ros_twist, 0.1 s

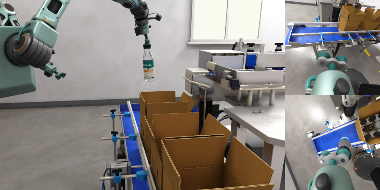R 647 -340 507, 36 -5 -93, -74 -62 -25, 0. L 409 85 324, 36 -75 -55, -92 -38 -7, 40. Camera -417 -1115 578, 77 59 -25, 61 -79 0

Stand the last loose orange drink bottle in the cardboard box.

right_twist: {linear: {x: -0.147, y: -0.186, z: 0.004}, angular: {x: 0.04, y: 0.06, z: -0.31}}
right_gripper: {position: 0.000}
left_twist: {linear: {x: 0.000, y: 0.000, z: 0.000}, angular: {x: 0.00, y: 0.00, z: 0.00}}
left_gripper: {position: 0.040}
